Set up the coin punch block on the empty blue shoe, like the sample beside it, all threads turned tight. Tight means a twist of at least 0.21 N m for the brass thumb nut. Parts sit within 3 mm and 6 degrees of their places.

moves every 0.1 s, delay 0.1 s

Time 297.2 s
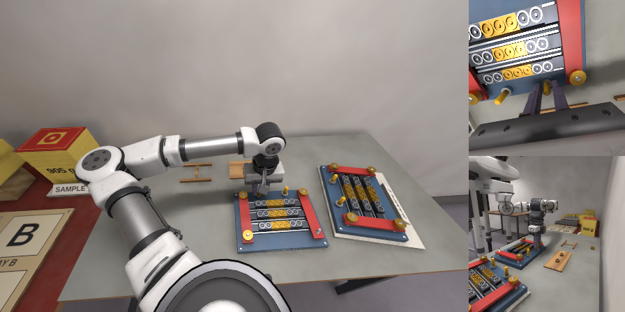C545 R523623335500600500400500493021e435569312

R476472526
R465482539500499500500
R458493547
R455500551500499500500
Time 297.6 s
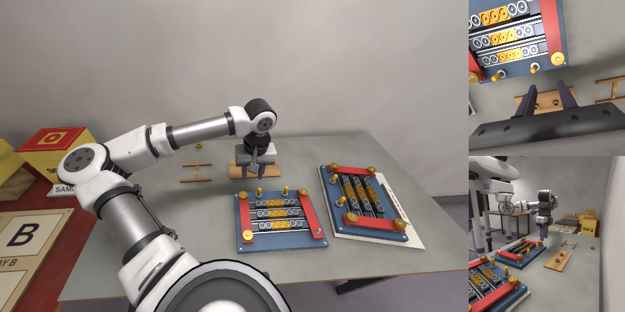C545 R514613345500600500400500492042e431566308

R454500552500499500500
R454500552
R454500552501499500500
R454500551
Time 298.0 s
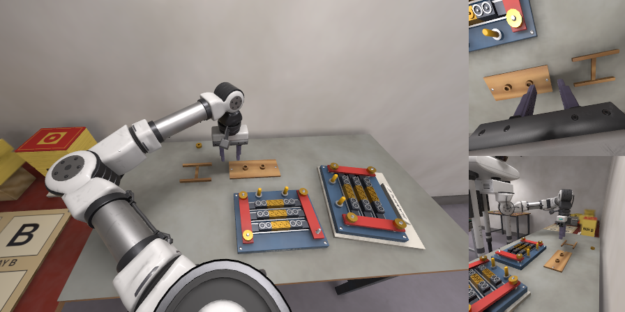C545 R493613368500600499400500491042e429568305

R454500552501498501500
R455500552
R456502552
R458513549501499500500
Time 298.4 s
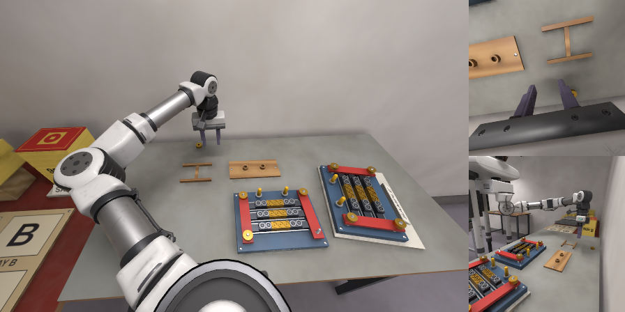C545 R475613389500600499401500489042e433567310

R463524543
R475531529
R488530515
R496520506
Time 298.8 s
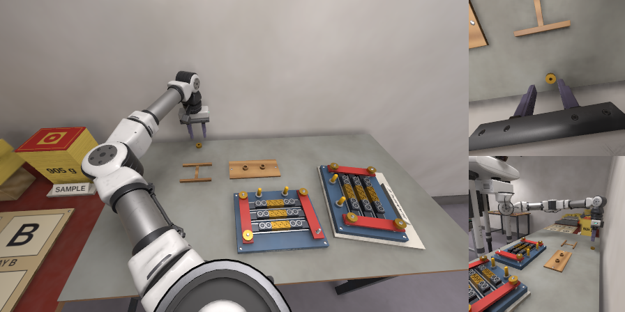C545 R462621402501600499401501488042e437571315

hold
hold
hold
R500509500500496500500
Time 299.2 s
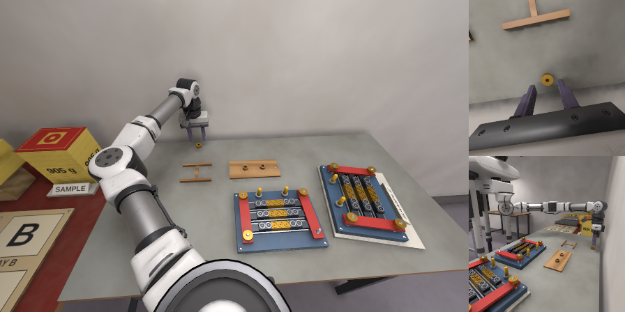C545 R461626404500600500401500488042e438573316

R500518500500492500500
R500524500
R500522500
R500514500
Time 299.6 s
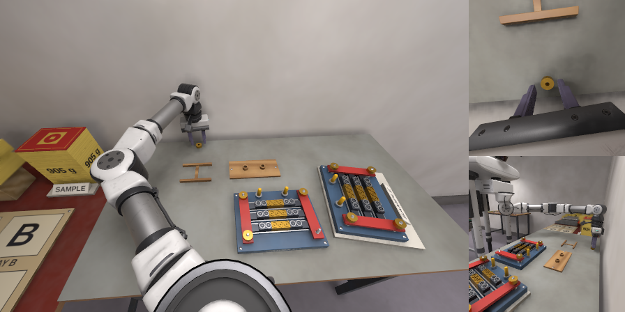C545 R461632404500600500402500481042e438576315

hold
R500500500
R500500500500500500476
hold
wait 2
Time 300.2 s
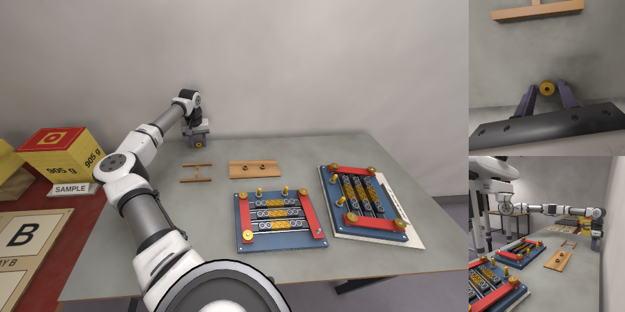C545 R461635404500600500402500481042e438578315

hold
hold
hold
hold
